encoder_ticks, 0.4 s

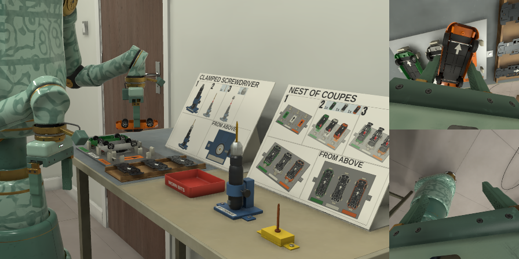R joints -4 -1 8 116 55 -141 47, 309 -278 66, -1 0 -100, 0 -100 0, 110. L joints -13 32 0 130 85 -139 96, 263 325 117, 0 1 -100, 37 -93 -1, 55. Torso joints 441. Base. Camera 875 -1180 406, -26 95 -19, 96 26 0
2006,2036,2138,3367,2673,439,2583,110,1899,2409,2052,3526,3012,465,3135,55,441,0,0,2048

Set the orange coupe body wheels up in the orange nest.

2005,2036,2137,3367,2672,441,2583,110,1963,2295,1937,3479,2902,433,3431,50,441,0,0,2048
